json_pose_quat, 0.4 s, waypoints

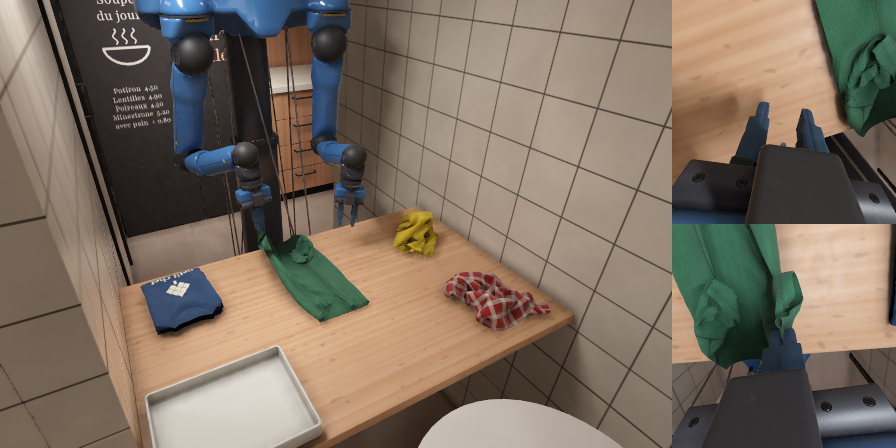R 295 -136 149, 19 4 -98, 8 -100 -3, 3. L 336 146 110, 4 -13 -99, -46 -88 10, 32. Base. Camera 1377 -459 829, -75 41 -52, 47 88 1
{"right": {"position": [0.295, -0.136, 0.149], "rotation": [0.017, -0.995, -0.037, -0.095], "gripper": 0.003}, "left": {"position": [0.336, 0.146, 0.110], "rotation": [0.059, 0.969, -0.237, 0.036], "gripper": 0.032}, "base": [0.000, 0.000, 0.000]}

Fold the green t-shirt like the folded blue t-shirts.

{"right": {"position": [0.292, -0.099, 0.149], "rotation": [-0.032, -0.981, -0.153, -0.113], "gripper": 0.000}, "left": {"position": [0.347, 0.197, 0.113], "rotation": [0.016, 0.940, -0.338, 0.037]}}
